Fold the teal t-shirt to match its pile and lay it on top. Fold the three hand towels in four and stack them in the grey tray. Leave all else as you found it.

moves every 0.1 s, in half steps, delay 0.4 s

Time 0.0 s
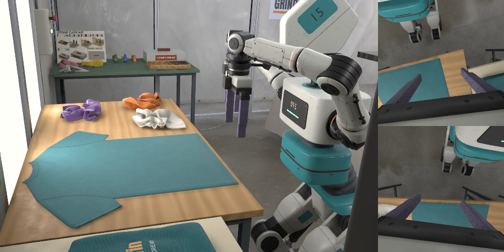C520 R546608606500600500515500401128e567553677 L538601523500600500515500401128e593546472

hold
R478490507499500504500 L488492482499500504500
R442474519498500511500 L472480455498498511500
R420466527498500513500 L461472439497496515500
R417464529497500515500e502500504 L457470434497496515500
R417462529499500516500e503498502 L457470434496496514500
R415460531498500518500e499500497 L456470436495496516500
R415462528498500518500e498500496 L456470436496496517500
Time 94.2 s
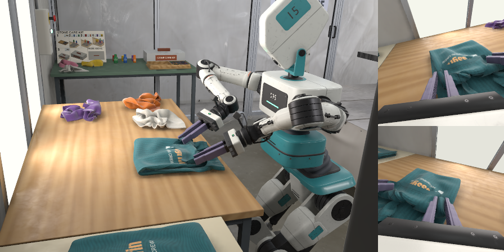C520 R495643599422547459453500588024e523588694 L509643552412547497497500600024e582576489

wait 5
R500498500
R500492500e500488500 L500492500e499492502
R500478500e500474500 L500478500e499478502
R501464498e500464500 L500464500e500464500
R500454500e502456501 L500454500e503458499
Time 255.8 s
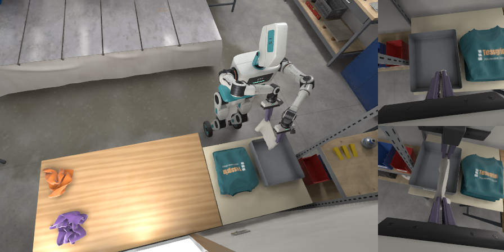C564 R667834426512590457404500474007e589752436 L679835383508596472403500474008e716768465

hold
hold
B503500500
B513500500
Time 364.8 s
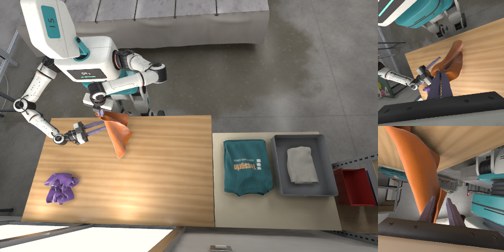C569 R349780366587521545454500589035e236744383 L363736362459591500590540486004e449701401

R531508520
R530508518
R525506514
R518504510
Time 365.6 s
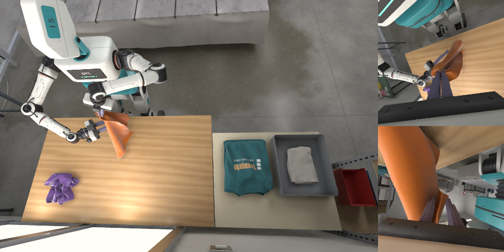C569 R363783373585521549450501586032e246748379 L363736362459591500590540486004e449701401

hold
R500500500
hold
hold
hold
R500500500500500500484
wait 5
R500500500500500500484
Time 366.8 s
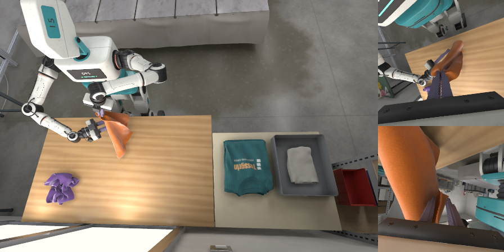C569 R364783374585521549450500587032e246748379 L363736362459591500590540486004e449701401

hold
hold
hold
hold
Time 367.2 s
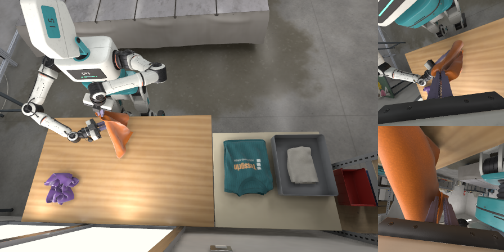C569 R364783374585521549450500587006e246748379 L363736362459591500590540486004e449701401

hold
hold
hold
hold
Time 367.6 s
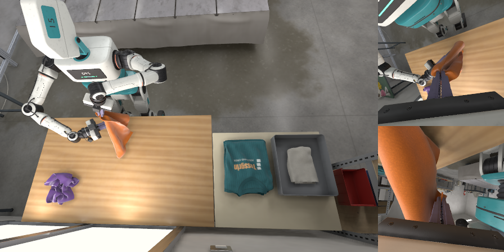C569 R364783374585521549450501587003e246748379 L363736362459591500590540486004e449701401

hold
hold
hold
hold
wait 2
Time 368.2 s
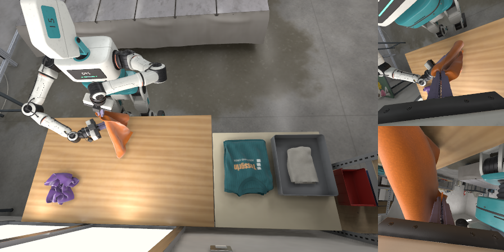C569 R364783374585521549450501587003e246748379 L363736362459591500590540486004e449701401

R492496499499504504500 L502496501501494498500
R484492497496506507500 L503490499501486496500
R474488496493510510500 L503484499503478497500
R470482495491512514500 L505482497504472495500
R466476494491514514500e455438515 L505480497504468493500
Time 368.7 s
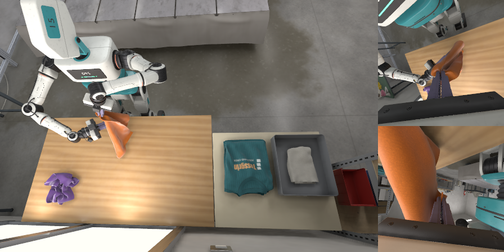C569 R364783374585521549450501587003e246748379 L363736362459591500590540486004e449701401

R465474491491514516500e462434515 L505478497504468495500
R465472491491514516500 L505476497504468495500e493472510
R467468492490516518500 L505476497504466495500
R468464490490516518500 L504474495504466495500
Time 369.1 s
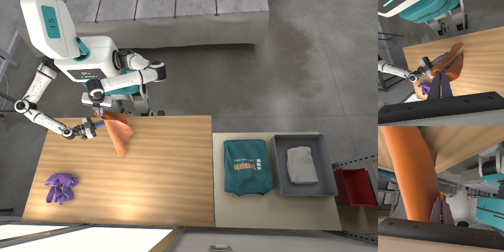C569 R359780373586529541456501590003e238741381 L364734362463593496593538501004e449699402

R466464489490514518500 L506476495503468497500
R466462487490514518500 L504474495503468497500
R466458489490516520500 L504472495503466497500
R464452487490518520500 L504470495501466498500
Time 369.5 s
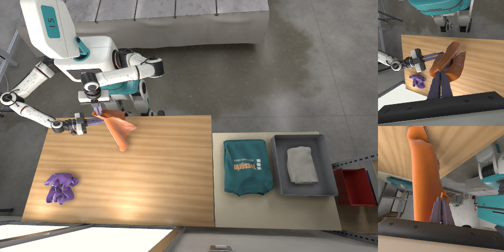C569 R351774371586543529467503594003e230725386 L365728361468594490591533525004e447693403

R464448487489518522500 L504470495501468498500
R465442485489516522500 L504468495501468498500e482470511
R464438482489516522500 L504466493501468498500e481470513
R466436483489516522500 L504466495500468500500e482474511
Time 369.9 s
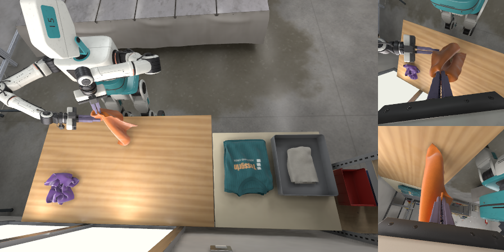C569 R344765369581556515477507597003e225709393 L366723360474595485583530548004e444688404

R467436483491516522500 L504468495500468500500e482476511
R471432485491516522500 L504468493500468500500
R473432485490516524500 L504468495500468500500
R475430486490514524500 L504470495497470501500
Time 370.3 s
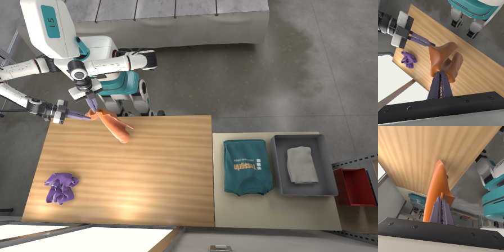C569 R336753365572569500488512599003e224692403 L367716359480596480569529566004e440682407

R479430487490512524500e530458526 L506470495496470501500
R481428488490512526500e531466516 L506470495496470501500
R481428488490512526500 L503472497497472501500
R483428488490512524500 L503472497497472501500
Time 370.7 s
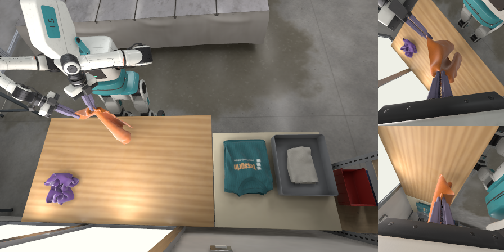C569 R328736361556581485499519598003e230675416 L368708358486596475549529582004e435676409

R484428491490510524500e548466513 L503472497496474501500
R484426491490510526500e549472503 L503472497495474503500
R484426491492510525500e555472505 L503474497495474503500
R484426491492508525500e557474505 L506476495494476500500
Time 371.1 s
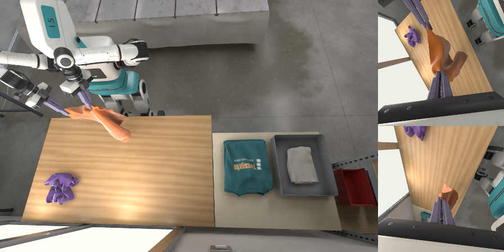C569 R324722359541588476502526597003e235669418 L368702357490595470532531590004e432672411

R482428492492506525500e551482497 L505478497494478500500
R483442495493506521500e543488497 L503482499495482503500
R489460496496504513500 L503488499497488501500
R495478496498502508500 L503494499498492499500
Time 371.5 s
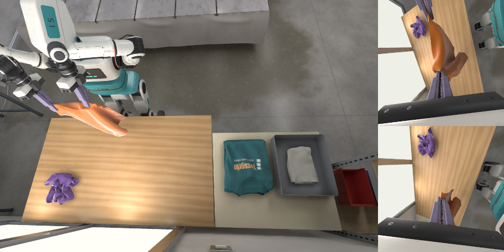C569 R321706357521592468504532595003e247663420 L369696356495594466513534593004e429669413

hold
hold
R498500499
hold
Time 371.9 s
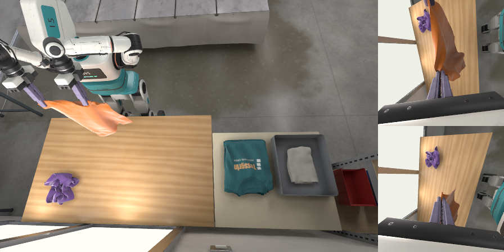C569 R318692356505593463502537593003e257659420 L370692356499593462501538593004e426666415

hold
hold
hold
hold
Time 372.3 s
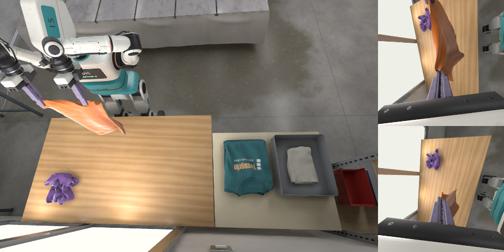C569 R317692356505593463502537593003e258659420 L370692356500593462500538593004e426666416

hold
hold
hold
hold
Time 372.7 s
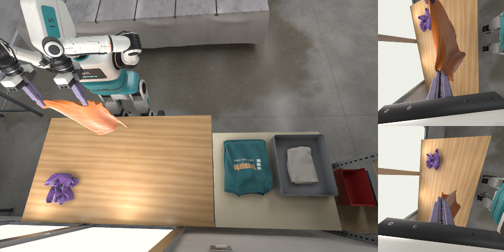C569 R317692356505593463502537593003e258659420 L370692356500592462500538592004e426666416

hold
hold
hold
hold
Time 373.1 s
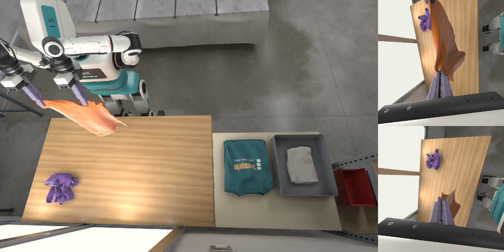C569 R317692356505593463502537593003e258659420 L370692356500592462500538592004e426666416

hold
hold
hold
hold
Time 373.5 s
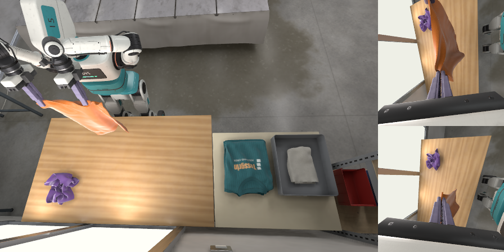C569 R317692356505593463502537593003e258659420 L370692356500592462500538592004e426666416

hold
hold
hold
hold
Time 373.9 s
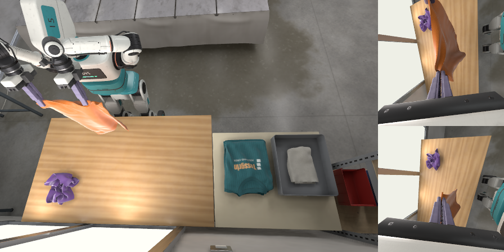C569 R317692356505593463502537593003e258659420 L370692356500592462500538592004e426666416

hold
hold
hold
hold
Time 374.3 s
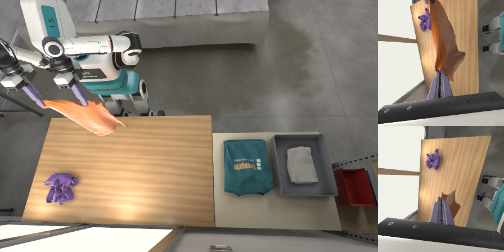C569 R317692356505593463502537593003e258659420 L370692356500592462500538592004e426666416

hold
hold
hold
hold
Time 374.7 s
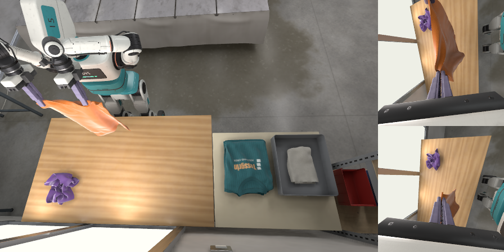C569 R317692356505593463502537593003e258659420 L370692356500592462500538592004e426666416

hold
hold
hold
hold
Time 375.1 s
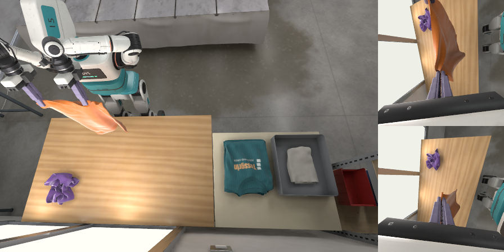C569 R317692356505593463502537593003e258659420 L370692356500592462500538592004e426666416

hold
hold
hold
hold
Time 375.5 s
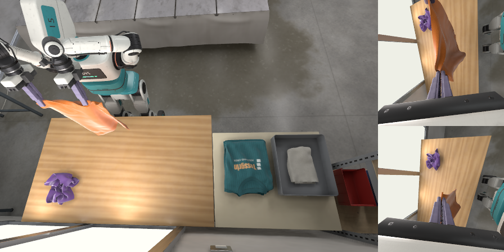C569 R317692356505593463502537593003e258659420 L370692356500592462500538592004e426666416

hold
hold
hold
hold
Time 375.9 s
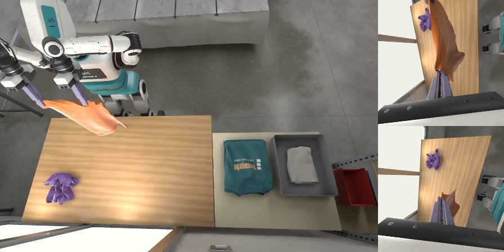C569 R317692356505593463502537593003e258659420 L370692356500592462500538592004e426666416

hold
hold
hold
hold
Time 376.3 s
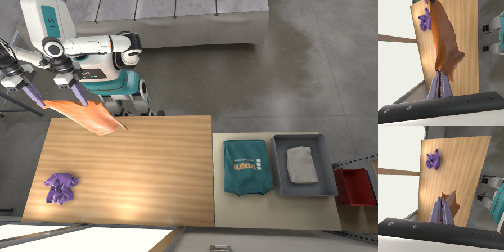C569 R317692356505593463502537593003e258659420 L370692356500592462500538592004e426666416

hold
hold
hold
hold
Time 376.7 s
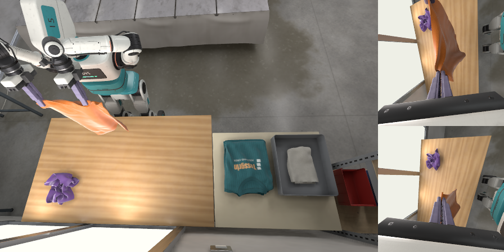C569 R317692356505593463502537593003e258659420 L370692356500592462500538592004e426666416

hold
hold
hold
hold
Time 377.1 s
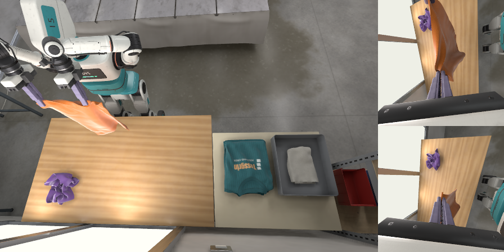C569 R317692356505593463502537593003e258659420 L370692356500592462500538592004e426666416

hold
hold
hold
hold
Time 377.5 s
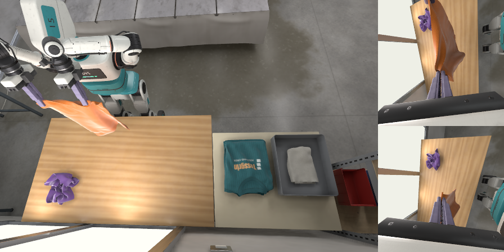C569 R317692356505593463502537593003e258659420 L370692356500592462500538592004e426666416

hold
hold
R498506480496500499500 L502504482498500499500
R498510460 L502510461
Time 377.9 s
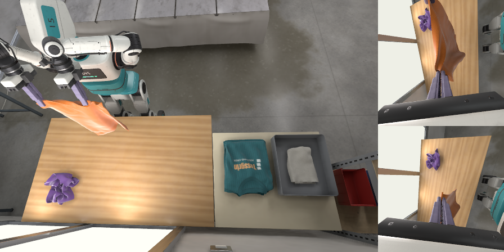C569 R317692356505593463502537593003e258659420 L370692356500592462500538592004e426666416

R498518439494500500500 L501520437496500499500e490506480
R499526422492500499500 L501526423492500499500
R499532418492500499500 L501530418490498499500
R500534420492500499500 L501534418492498499500
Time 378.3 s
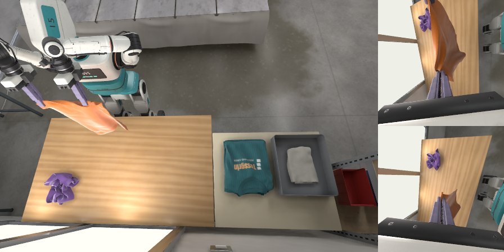C569 R317692353505592462502538592003e258660418 L370692353500592461500539592004e425667414

R500538420490500499500 L500538420492500499500
R499540422492500499500 L499542422492500499500
R499544424492500499500 L501546425494500500500
R498548426 L500548427494500500500
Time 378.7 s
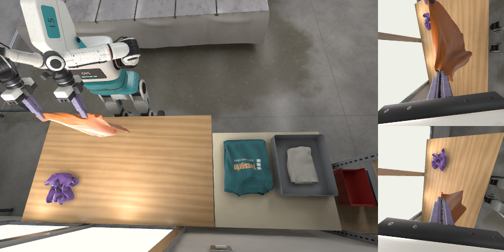C569 R317698337505591458502542591003e261663410 L370698337500590457500543590004e422670407

R499554430494500500500 L501552431494500500500e492520472
R500558435494500500500 L502556435494500500500
R498560439494500498500 L500560439
R499562443494500498500 L501564444496500499500
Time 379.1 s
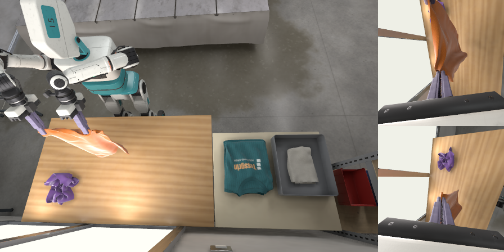C569 R317707321504589454502546589003e264668402 L370707321500589454500546589004e420675400

R499554456 L501554456
R500542473 L502542473
R500534500500500500500 L502534501
R499536523503500499500 L501534523502500501500
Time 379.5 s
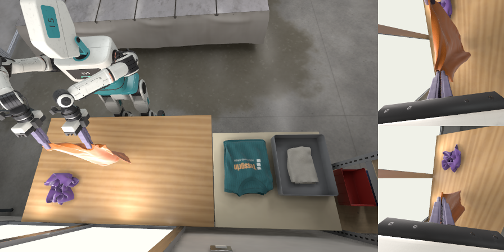C569 R317717309504587452503548587003e265673396 L369718309499587451499549587004e419679395

R499544544504500499500e476490517 L501544544506500500500
R498558558508498501500e473488519 L500558559509500499500
R500562567513498500500 L502564566511500499500
R499562569515500500500 L502562568513500500500e527502513
